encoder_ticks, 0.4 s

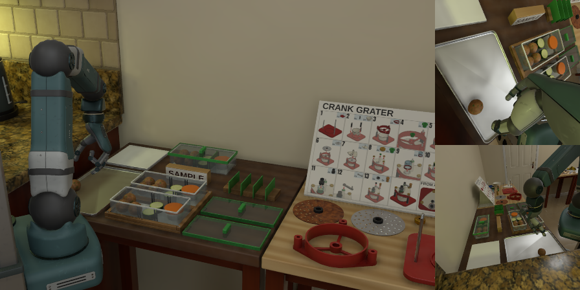R joints -60 11 111 70 90, 224 351 106, -61 15 -78, 63 -51 -59, 32, tips 15 14 125, 15 79 125, 6 44 74. Torso joints 487. Base. Camera -136 -1217 797, 43 82 -38, 89 -46 -1
1365,2174,3314,2845,3071,32,15,14,125,15,79,125,6,44,74,487,0,0,2048

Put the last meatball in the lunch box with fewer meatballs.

1278,2221,3290,2847,3497,32,16,14,125,15,79,125,6,43,74,487,0,0,2048
